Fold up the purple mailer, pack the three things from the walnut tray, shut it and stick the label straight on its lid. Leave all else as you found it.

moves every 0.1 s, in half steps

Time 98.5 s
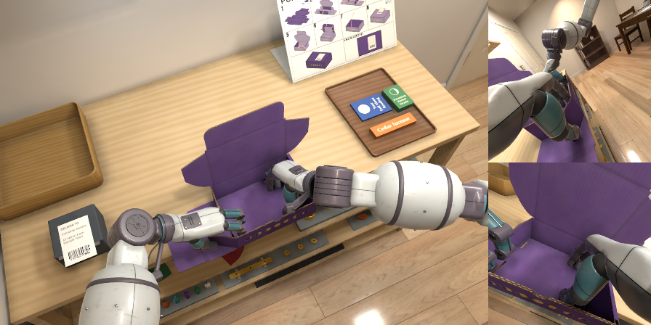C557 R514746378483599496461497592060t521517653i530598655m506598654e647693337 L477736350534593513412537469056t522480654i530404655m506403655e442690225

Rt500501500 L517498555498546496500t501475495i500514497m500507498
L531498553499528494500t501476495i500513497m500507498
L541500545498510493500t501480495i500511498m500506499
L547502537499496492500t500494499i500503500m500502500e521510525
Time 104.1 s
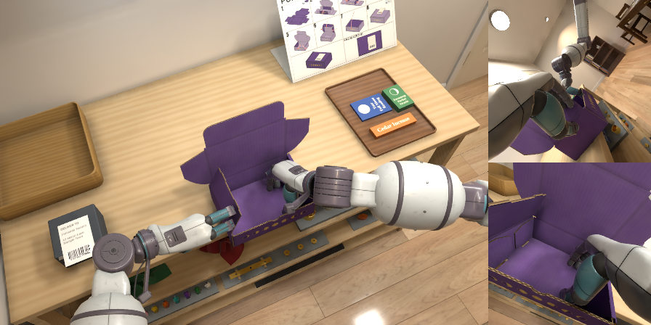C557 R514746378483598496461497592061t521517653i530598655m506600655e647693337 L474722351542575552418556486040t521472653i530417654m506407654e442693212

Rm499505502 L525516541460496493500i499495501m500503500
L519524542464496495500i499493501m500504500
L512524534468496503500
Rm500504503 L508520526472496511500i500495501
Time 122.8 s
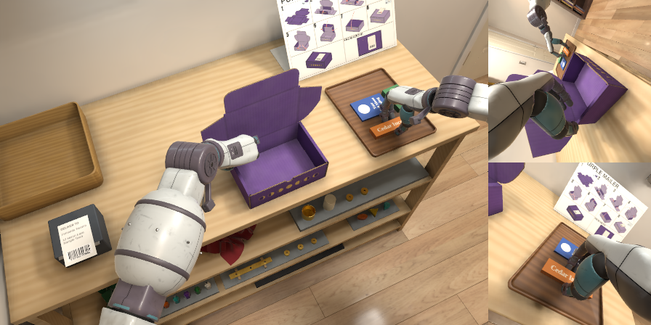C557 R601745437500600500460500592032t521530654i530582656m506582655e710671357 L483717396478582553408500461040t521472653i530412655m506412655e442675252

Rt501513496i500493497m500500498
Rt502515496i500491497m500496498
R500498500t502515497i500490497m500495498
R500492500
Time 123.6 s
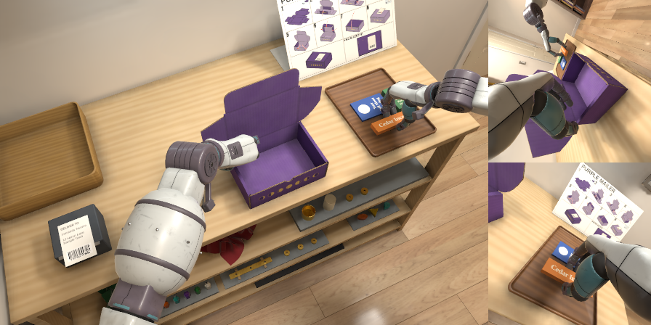C557 R601738437500600500460500592031t521532653i530583654m506583654e711668357 L483717396478582553408500461040t521472653i530412655m506412655e442675252

R501442498
R500462500
hold
hold
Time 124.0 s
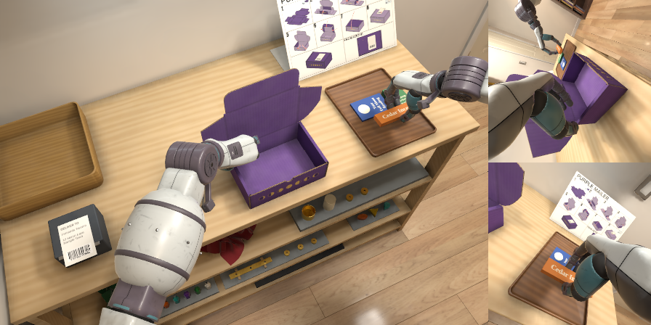C557 R601730437500600500460500592031t521532653i530583654m506583654e712665358 L483717396478582553408500461040t521472653i530412655m506412655e442675252

hold
R500500500
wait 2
R500498500 L497500500
hold
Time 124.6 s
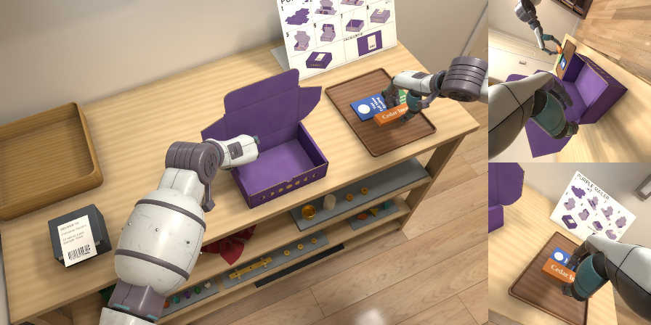C557 R601730437500600500460500592031t521532653i530583654m506583654e712665358 L482717396478582553408500461040t521472653i530412655m506412655e442675252

hold
hold
R466472482 L488484486493484480500
R428446466 L476470472483470460500
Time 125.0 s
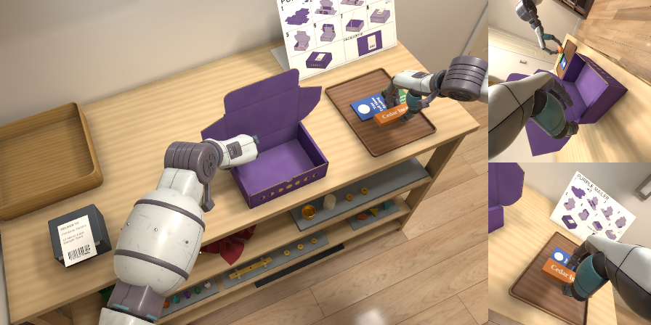C557 R599729436500600500461500592031t521532653i530583654m506583654e711665359 L482716396480584550409504458040t521472653i530412655m506412655e442675251

R394444451e435514537 L466464465478464449500
R382468445e419524539 L463468465479464447500
R376480443e407532538 L463466473479464447500
R375484444e398534537 L464462478478464449500
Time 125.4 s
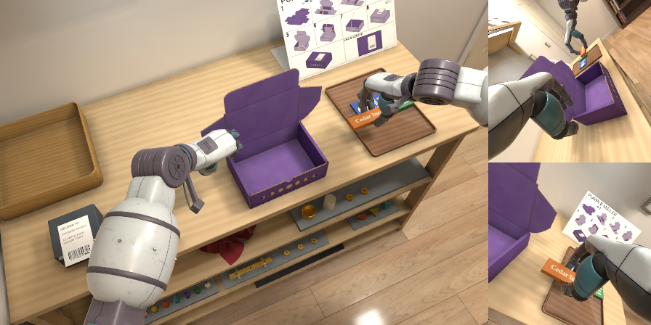C557 R575720425499600500461500592031t521532653i530583654m506583654e696670366 L475709388502594534429526434040t521472653i530412655m506412655e439672244

R375488444e391532533 L463458490480464450500
R375494444e386532530 L460456497480462450500
R372498447e381530523 L456456505481462448500
R372504447e378528517 L457458511479464447500
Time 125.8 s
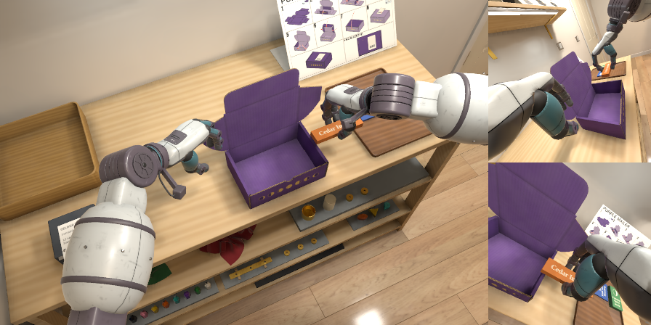C557 R549719414499600500461500592031t521532653i530583654m506583654e673677372 L469700386529593524461534414040t521472653i530412655m506412655e438670241

R373506450501500498500e374524511 L460460517481464448500
R373508450e374522506 L463462520480464450500
R373510450500500500500e374518499 L465464524480464450500
R381506452e384512496 L467464528480462450500
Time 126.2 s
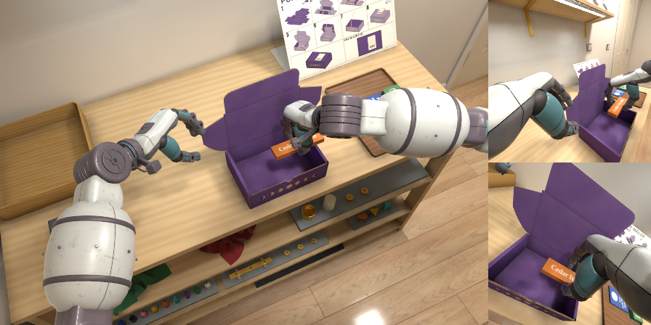C557 R523720404500600500461500592031t521532653i530583654m506583654e647681374 L462691390556580521496528404040t521472653i530412655m506412655e437669242

R424502468 L477474535480462450500
L488486543480462450500
R502500501 L499494552480462450500
L507500550482466454500
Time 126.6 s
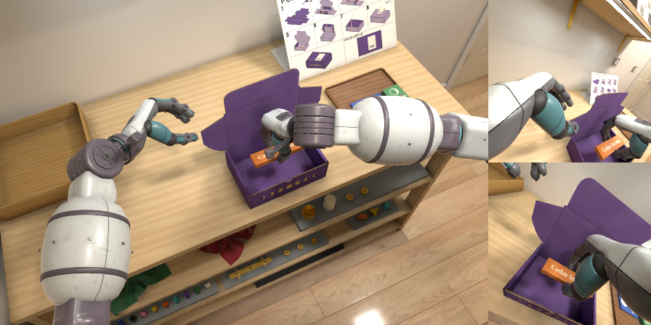C557 R513721400500600500461500592031t521532653i530583654m506583654e637682373 L459686399576559528529508405040t521472653i530412655m506412655e438669246

L506506532489478472500e502500511
L500504510496490489500
hold
hold
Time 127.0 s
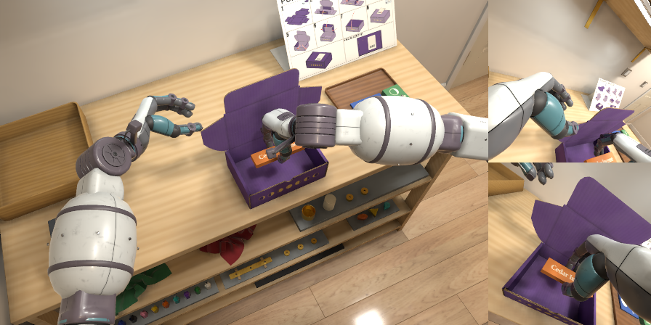C557 R513721400500600500461500592031t521532653i530583654m506583654e637682373 L460686403580550533539498408040t521472653i530412655m506412655e438669248

R502500501 L503500500
hold
R500500503 L503502502
R500500503
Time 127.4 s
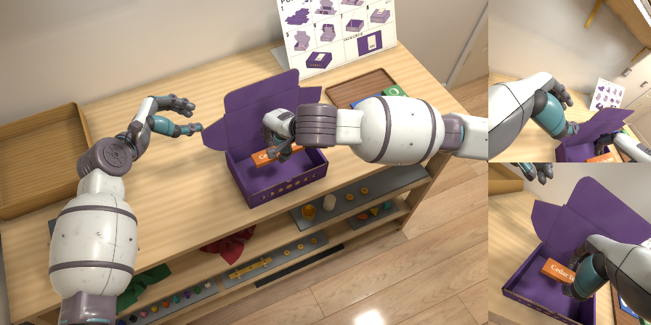C557 R513721401500600500461500592031t521532653i530583654m506583654e638682373 L460687403580550533539498408040t521472653i530412655m506412655e438669247

L503500500
hold
hold
hold
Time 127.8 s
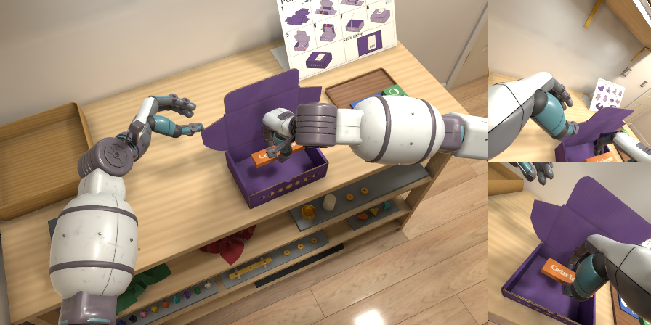C557 R513721401500600500461500592031t521532653i530583654m506583654e638682373 L460686403580550533539498408040t521472653i530412655m506412655e438669247

R500526500
R500552500500498500500
R501568498
R502564501e508520486
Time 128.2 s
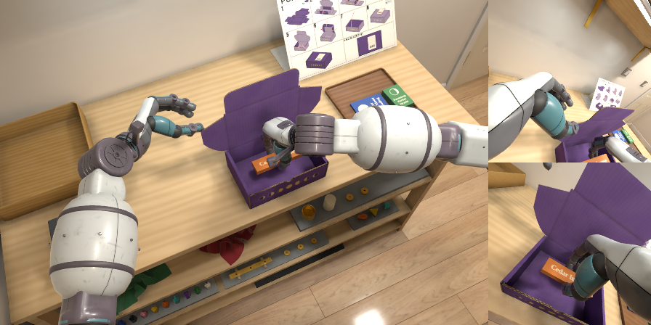C557 R513731401500600500460500592031t521532653i530583654m506583654e638686371 L460687403580550533539498408040t521472653i530412655m506412655e438669247

R502564501
R500560500500498500500
R500550497
R500530500
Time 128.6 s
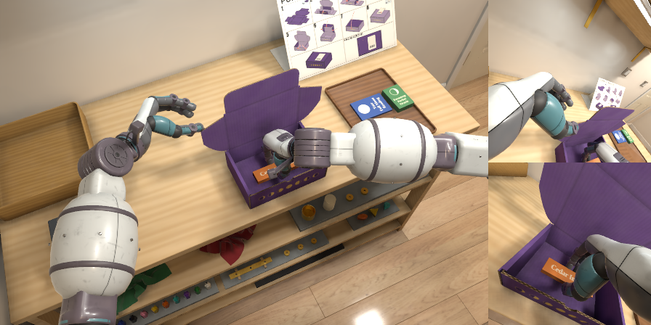C557 R513742400501600499459501591031t521532653i530583654m506583654e639690368 L460687403580550533539498408040t521472653i530412655m506412655e438669247

R499520502
R500520500t501511498i499492498m500497499
R501514498t500504500i500497500m500499500
R500504500t500499500i500501500m500501500
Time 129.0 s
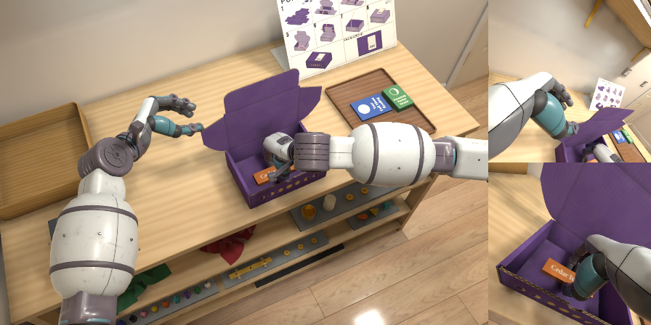C557 R514745401500600500459501591031t521531653i530583655m506583654e639691367 L460687403580550533539498408040t521472653i530412655m506412655e438669247

hold
Ri500501500m500501500
Rt500500499i500501500m500501500
Rt500497500i500503500m500503500
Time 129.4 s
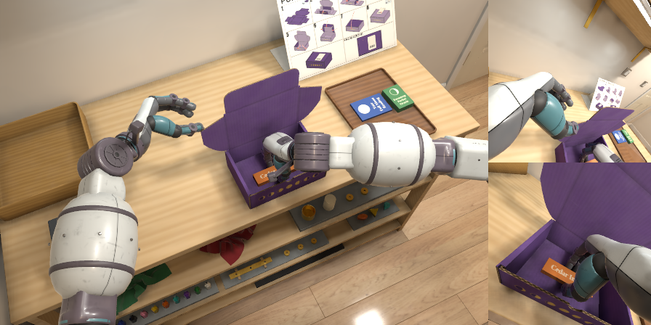C557 R514746401500600500459500591035t521530653i530585655m506585654e639691367 L460687403580550533539498408040t521472653i530412655m506412655e438669247

Rt500493500i500508500m500507500
hold
Rt500496500
hold
hold
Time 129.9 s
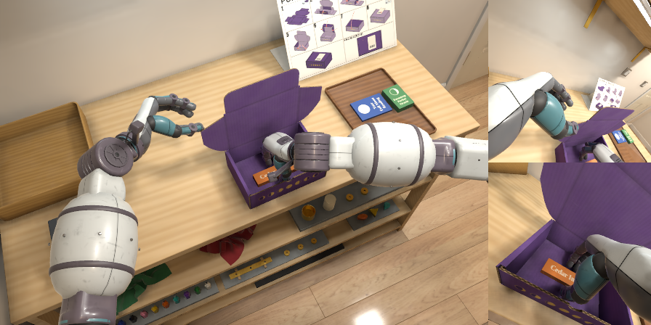C557 R514746401500600500459500591048t521523653i530592655m506592655e639691367 L460687403580550533539498408040t521472653i530412655m506412655e438669247

R500492500t500499501i500501500m500502500
R500450500t500498501i499502500m500503500e501478516
R502404501m500502500e501460528
R509378504t500496500i500504500m500504500e506452532
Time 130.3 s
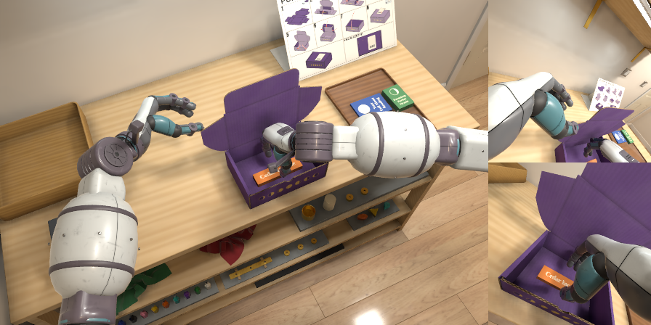C557 R513732401500600500459500591052t521522654i530594655m505594655e639687370 L460686403580550533539498408040t521472653i530412655m506412655e438669248

R527386507t500499500i500501500m500501500e517456530
R559416521t500496500i500504500m500504500e549464524
R590450537t501500500i500501500m500501500e584472515
R611480548t501496500i500504500m500504500e606480504
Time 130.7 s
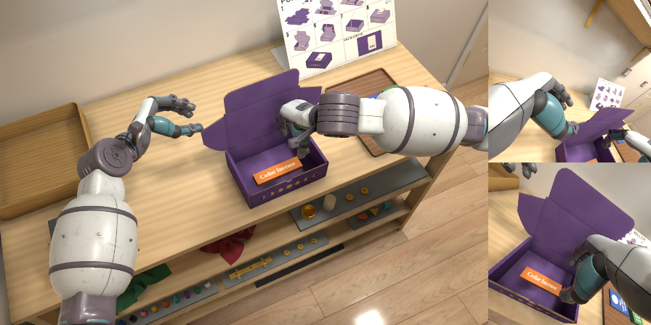C557 R527717406500600500459500591058t521519654i530597655m505598655e649680374 L460687403580550533539498408040t521472653i530412655m506412655e438669247

R617494550t500499500i500501500m501500500e614482497
R619504548t500496500i500504500m500504500e614482490
R615504550t500499500i500501500m500501500e611478488
R612506553500498500500t500496500i500504500m500504500e605476483
